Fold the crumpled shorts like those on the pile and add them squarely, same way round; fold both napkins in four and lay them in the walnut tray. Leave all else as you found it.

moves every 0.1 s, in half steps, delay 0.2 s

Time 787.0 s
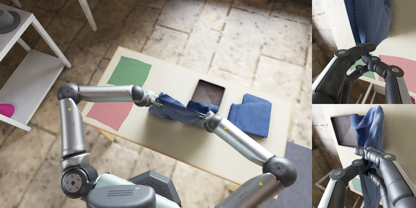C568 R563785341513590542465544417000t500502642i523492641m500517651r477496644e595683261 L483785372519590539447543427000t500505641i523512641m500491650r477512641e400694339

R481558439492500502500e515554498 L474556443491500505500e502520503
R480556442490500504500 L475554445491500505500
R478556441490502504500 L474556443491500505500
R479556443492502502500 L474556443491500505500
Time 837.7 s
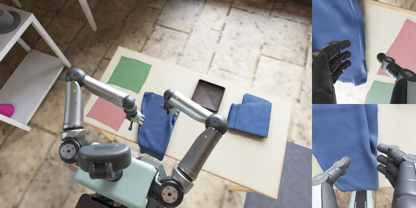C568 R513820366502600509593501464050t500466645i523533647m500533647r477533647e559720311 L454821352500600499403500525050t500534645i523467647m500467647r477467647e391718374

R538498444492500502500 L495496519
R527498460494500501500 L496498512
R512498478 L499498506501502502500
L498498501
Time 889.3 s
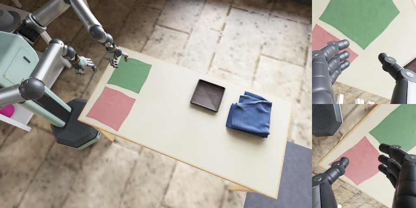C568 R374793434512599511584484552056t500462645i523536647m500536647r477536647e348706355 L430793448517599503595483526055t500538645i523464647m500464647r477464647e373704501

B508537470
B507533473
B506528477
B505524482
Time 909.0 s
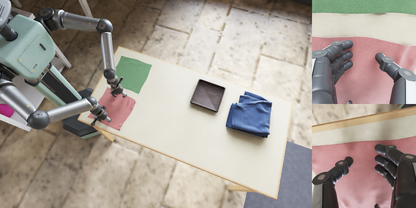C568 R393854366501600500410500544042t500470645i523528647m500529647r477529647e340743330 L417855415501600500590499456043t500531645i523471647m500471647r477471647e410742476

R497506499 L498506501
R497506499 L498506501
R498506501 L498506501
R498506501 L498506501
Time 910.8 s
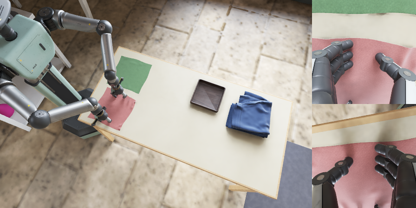C568 R392857366499600501410499544042t500470645i523528646m500529646r477529646e341744331 L417857415500600501590500456042t500531645i523471646m500471646r477471646e410743476

Lt500499500
Ri500502500m500499500r500501500
hold
Lm500501500
Rt500501500i500499500m500499500r500498500 Lt500499500i500501500m500502500r500502500
R497506499t500504500i500496500m500495500r500495500 L498504501500500500500t500495500i500505500m500505500r500505500
R497506499501500502500i500495500 L498506501501500502500m500505500
Rt500504500m500495500r500495500 Li500505500m500505500r500505500
Rt500504500i500495500m500495500r500495500 Lt500495500i500505500m500505500r500505500
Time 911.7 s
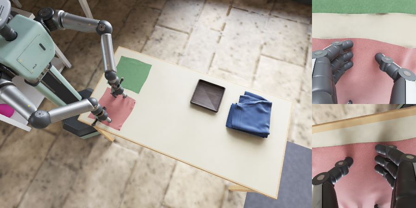C568 R393857366499600501410499544040t500470645i523528646m500528646r477528647e341744331 L417857415499600501590501456040t500530645i523472647m500472647r477472647e410744475

Ri500496500m500495500r500495500 Li500505500m500505500r500505500
Rt500504500i500496500m500495500r500495500 Lt500496500i500505500m500505500r500505500
Rt500504500i500496500m500495500r500495500 Lt500496500i500505500m500505500r500505500
Ri500496500m500495500r500495500 Lt500496500i500505500m500505500r500505500
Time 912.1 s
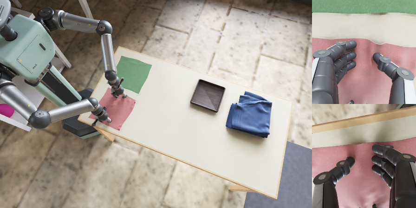C568 R393857366499600501410498544031t500473644i523523646m500522646r477522647e341744331 L417857414499600501590501456030t500526645i523478647m500478647r477478647e409744475

Rt500504500i500496500m500495500r500495500 Lt500496500i500505500m500505500r500505500
Ri500496500m500495500r500495500 Lt500496500i500505500m500505500r500505500
Rt500503500i500496500m500495500r500495500 Lt500496500i500505500m500505500r500505500
Rt500503500i500496500m500495500r500495500 Li500505500m500505500r500505500
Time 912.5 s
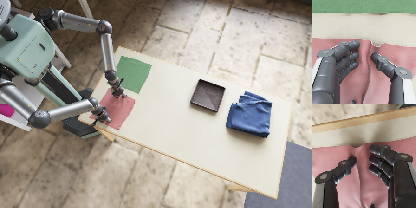C568 R393857366499600501410498544022t500476644i523518646m500516646r477516646e341744331 L417857414499600501590502456020t500522644i523484646m500484647r477484647e409744475

Rt500503501i500496500m500495500r500495500 Lt500496501i500505500m500505500r500505500
Rt500503501i500496500m500495500r500495500 Li500504500m500505500r500505500
Rt500503500i500496500m500495500r500495500 Lt500496500i500504500m500505500r500505500
Rt500504500i500496500m500495500r500495500 L497508502t500496500i500505500m500505500r500505500
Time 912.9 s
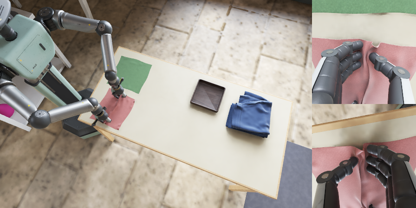C568 R393857366499600501410498544014t500479644i523514646m500511646r477510646e341744331 L417857415499600501590502456011t500518644i523490646m500489647r477489647e409744475

Ri500496500m500495500r500495500 Lt500496500m500505500r500505500
Rt500504500i500496500m500495500r500495500 L497506502t500496500i500504500m500505500r500505500
Ri500496500m500495500r500496500 L497506502t500498500i500505500m500505500r500505500
Rt500503500i500496500r500497500 Lt500496499i500502499m500503499r500502499
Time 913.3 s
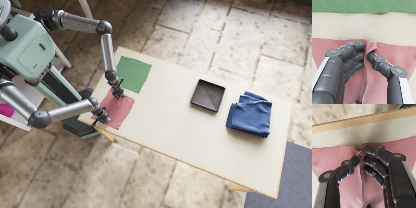C568 R393857366499600501410498544005t500483644i523509646m500505646r477504646e341744331 L417857414499600501590501456002t500514644i523495646m500495647r477495647e409744475

Rt500504501i500496501m500499500 Lt500486494i500506497m500508496r500506497
Rt500499501i500496501 Lt500477489i500510495m500513494r500510494
Rt500499500i500495500 Lt500476487i500510495m500514493r500511494
Rt500509497i500496498m500493498r500495498 Lt500478488r500508496
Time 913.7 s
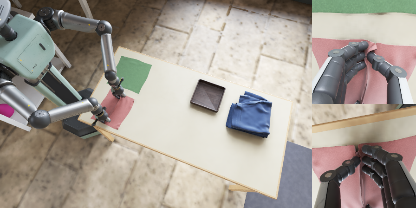C568 R392856366499600501410498544002t500484645i523505647m500503647r477501647e341744331 L417857414499600501590502456000t500513645i523499645m500495647r477499646e409744475

Rt500518492i500493495m500489495r500490495 Lt500478488i500503498
Rt500524488i500490494m500485493r500487494
L498504504
Ri500496498r500492495
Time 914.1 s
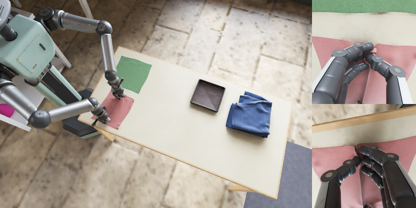C568 R393856366499600501410498544000t500486645i523499645m500504647r477498646e341744331 L417857414499600501590502456000t500511644i523508641m500494646r477504643e409744475

hold
Rr500493496
hold
R496504498 L498502504
R496498498498500501500 L498496504
R496490498 L498486504
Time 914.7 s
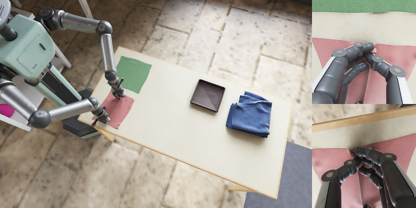C568 R393856367498600502410498544000t500487644i523493641m500505647r477495644e341744331 L417857414499600501590502456000t500511644i523508641m500494646r477504643e409744475

R496478498 L500474504
R494466499 L498466504498500501500
R493464500 L496462505
R494466499 L497462507
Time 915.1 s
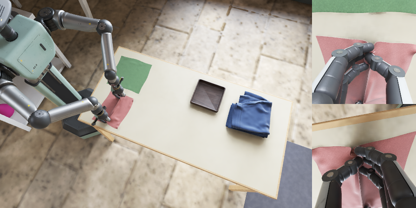C568 R393853367498600501410498544000t500489644i523492641m500506648r477495644e341743331 L417853414498600501590502456000t500510644i523508641m500493647r477504643e410742476

R494466499 L497466507
R494466499 L498466504
R494466499 L498464504
R492466498 L496466505
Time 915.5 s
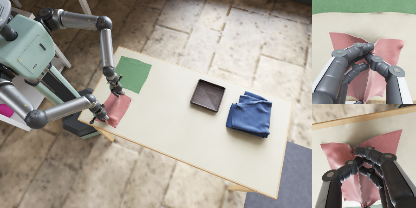C568 R392846367498600501410498544000t500489643i523492641m500506648r477495644e340739329 L416846415498600500590502456000t500510644i523508641m500493647r477504643e410738478

R490466499 L494466506
R491464501 L494464506
R491466501 L493464507
R491466501 L493464507
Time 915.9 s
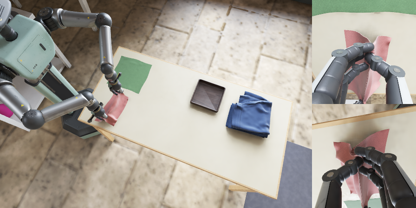C568 R391839367498600501410498544000t500489643i523492641m500506648r477495644e339734328 L416839415498600500590502456000t500510644i523508641m500493647r477504643e410734480

R489466502 L493466507
R489466502 L493466507
R489464502e499474503 L493466507
R488468500e498462504 L493468507
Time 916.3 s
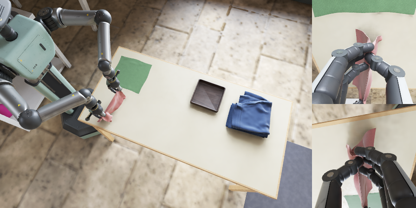C568 R390832368498600501410498544000t500489643i523492641m500506648r477495644e337730326 L414831416498600500590502456000t500510644i523508641m500493647r477504643e410730482

R491476501e499466506 L493474507
R491484501498500501500e502482508 L494484506
R494490499
L499496503
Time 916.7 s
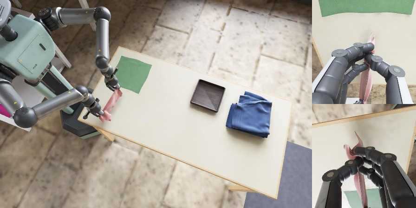C568 R388826369498600501410498544000t500489643i523492641m500506648r477495644e337724327 L413826417498600500590502456000t500510644i523508641m500493647r477504643e410726484

hold
hold
hold
hold
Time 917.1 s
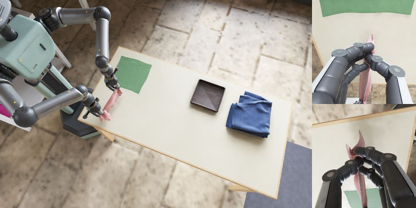C568 R388825369498600501410498544000t500489643i523492641m500506648r477495644e337722327 L413825416498600501590502456000t500510644i523508641m500493647r477504643e410726484

hold
hold
hold
hold
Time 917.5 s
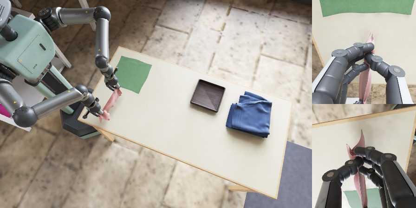C568 R388825369498600501410498544000t500489643i523492641m500506648r477495644e337722327 L413825417498600501590502456000t500510644i523508641m500493647r477504643e410726484

hold
hold
hold
hold
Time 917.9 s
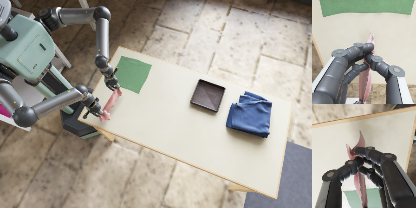C568 R388825369498600501410498544000t500489643i523492641m500506648r477495644e337722327 L413825417498600501590502456000t500510644i523508641m500493647r477504643e410726484

hold
hold
hold
R505498492499502498500 L506498499
R514496489 L517498494
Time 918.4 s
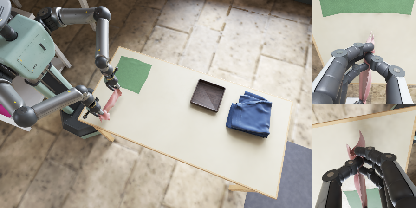C568 R388825369498600501410498544000t500489643i523492641m500506648r477495644e337722327 L413825417498600501590502456000t500510644i523508641m500493647r477504643e410726484

R526496484499500498500 L528498488499498498500e497494480
R532498480498500497500 L534498483500500496500
R536498478 L537496484500500496500
R536496478498500497500 L537496484
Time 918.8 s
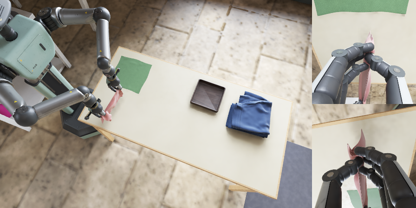C568 R393825367499600500410499544000t500489643i523492641m500506648r477494644e337722328 L417825414498600500590501456000t500510644i523508641m500493647r477504643e410725482

R537494480 L539496483498500497500
R535496481498502497500 L539496483
R537496480 L536496482500498496500
R536496478498500497500 L536496482500498496500
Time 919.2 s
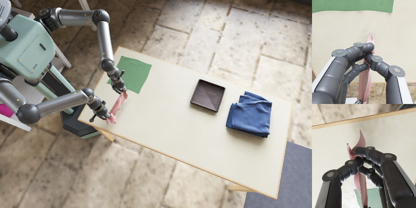C568 R402825363501600499410501544000t500490643i523492641m500506648r477494644e340723331 L426825410500600499590499456000t500510644i523508641m500493647r477504643e409725478

R536496478498500497500 L538496481500500496500
R537496480498500497500 L538496481498500497500
R537496480498500497500 L536498482498500497500
R537496480498502497500i500499500 L537498484500500496500
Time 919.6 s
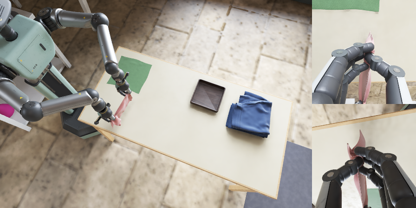C568 R410824358503600499410503544000t500490643i523492641m500506648r477494644e343724334 L434824405503600499590497456000t500510644i523508641m500493647r477505643e408725472

R535496481498502497500 L536496482500500496500
R535496481498500497500 L536496482498500497500
R527496486498500497500 L528498488498500497500
R519496488 L518498491
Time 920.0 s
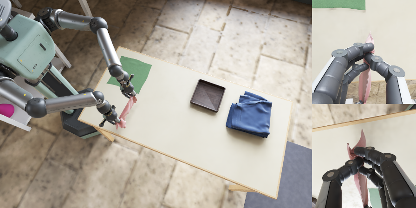C568 R419824354505600498411506544000t500490643i523492641m500506648r477494644e346725339 L443824401505600498590495456000t500510644i523508641m500493647r477505643e407727465

L510496496
R499498498
R497498499499500498500
hold
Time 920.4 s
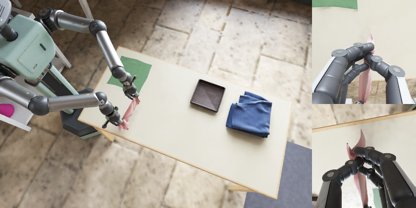C568 R423824352506600497411507544000t500490643i523492641m500506648r477494644e349726343 L447824399506600497590494456000t500510644i523508641m500493647r477505643e405728461

hold
hold
hold
hold
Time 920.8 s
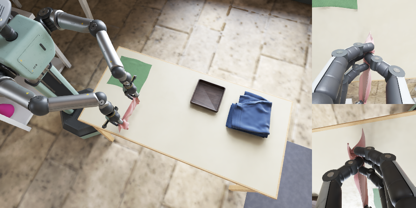C568 R423824352507600496411507544000t500490643i523492641m500506648r477494644e348726343 L447824399506600497590494456000t500510644i523508641m500493647r477505643e406728461

hold
hold
hold
R497498502497500502500
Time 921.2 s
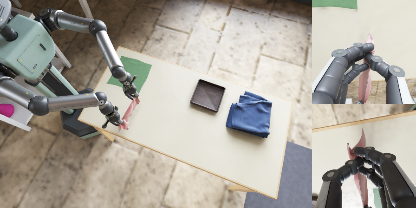C568 R423824352507600496411507544000t500490643i523492641m500506648r477494644e348726343 L447824399506600497590494456000t500510644i523508641m500493647r477505643e406728461

R497500502494502506500 L498500501503498501500
R499502503492502510500 L498500501506498501500
R499502503491500512500 L496500500507500503500
R498502504490500513500 L496500500508500505500
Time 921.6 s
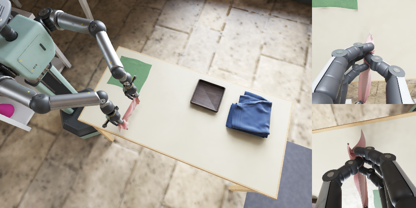C568 R423824352502600493411505544000t500490643i523492641m500506648r477494644e351727348 L447824399505600499590495457000t500510644i523508641m500493647r477505643e405728459

R496500505488502515500 L497500499508500505500m500517493
R496498500500500500500 L497498502500500500500
hold
R492496495m500481491
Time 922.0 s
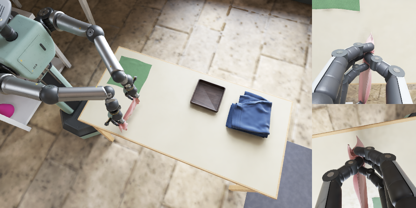C568 R424825353494599487410500544000t500490643i523492641m500506648r477493643e356730359 L447825398502600503590499456000t500509643i523508641m500492647r477505643e402729453

hold
L498498504
hold
hold
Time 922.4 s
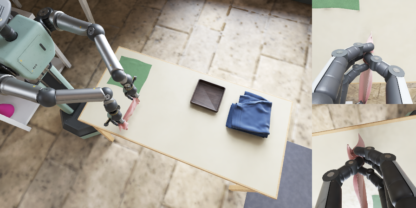C568 R424824352497599490410502544000t500490643i523492641m500506648r477492643e354729355 L447824398503600502590498456000t500509643i523508641m500492648r477506643e403729455

hold
hold
hold
hold
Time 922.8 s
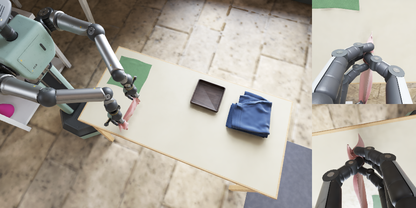C568 R424825353497599489410502544000t500490643i523492641m500506648r477492643e354729355 L447824398503600502590498456000t500509643i523508641m500492648r477506643e403729455

hold
hold
hold
hold
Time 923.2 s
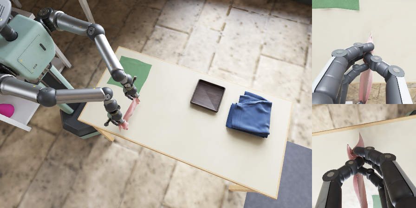C568 R424825353497599489410502544000t500490643i523492641m500506648r477492643e354729355 L447824398503600502590498456000t500509643i523508641m500492648r477506643e403729455

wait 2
R494498499501500497500t500517491i500501500m500482492r500497498 Lt500483491i500499501m500517493r500503499
R494498499502500496500t500514493i500503501m500484493r500498499 Lt500486493i500498502m500515494r500502499
R494500499507500496500t500511495i500504502m500486494r500499500 L497500502497500499500t500488494i500497502m500514495r500501500
R494500499509500495500t500510496r500500499 Lt500490495i500497502m500514495r500501500
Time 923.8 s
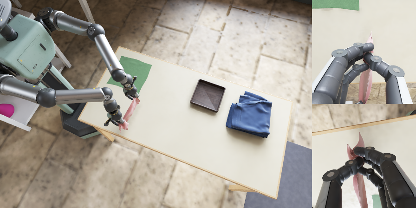C568 R424825353498599490410503544000t500490643i523492641m500506648r477493643e354728354 L447824398503600502590498456000t500508643i523508641m500492648r477505643e403729455

R496500500509500495500t500509496i500503502m500487495r500501500 L497500502497500499500t500491496m500513495r500501500
R496498500507500496500t500508497m500488495 L495500503496500500500t500492496i500498501r500501500
R496498500506500494500t500507497i500502501 Lt500492497m500512495r500500499
R497498502504500495500 Lt500493497r500500499
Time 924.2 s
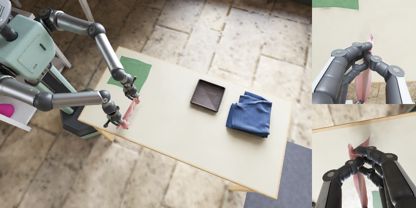C568 R424825353501600496410503544000t500490643i523496643m500506649r477494644e352728349 L447825398504600500590497456000t500508643i523505643m500492648r477504644e404729457

Li500499501
Lr500500501
Rt500506497
hold
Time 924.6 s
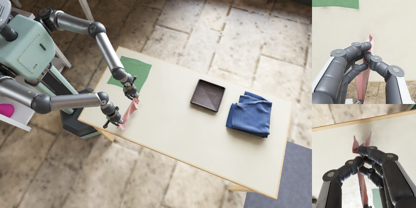C568 R423825353503600498410504544000t500490644i523497644m500506649r477495644e350728345 L447825398503600499590497456000t500509644i523504644m500492648r477504644e405729458

Lm500512496
hold
hold
Rr500500501 Lt500493497
